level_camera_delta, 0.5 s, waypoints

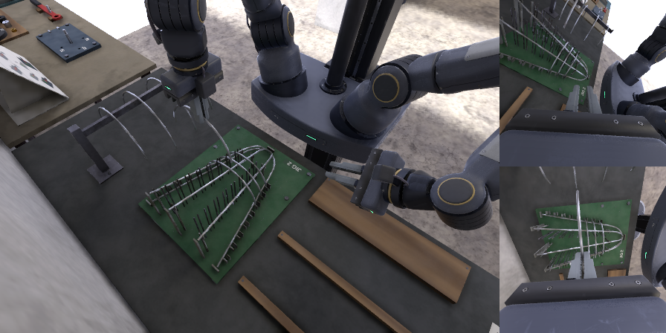R -110 407 434, 0 100 1, 67 -1 75, 4. L 174 474 331, -59 51 62, 43 -45 79, 13. Base. Camera 684, -1 81 59, 100 1 0

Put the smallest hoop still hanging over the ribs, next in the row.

R540585448500500500496 L500500500 B500500500
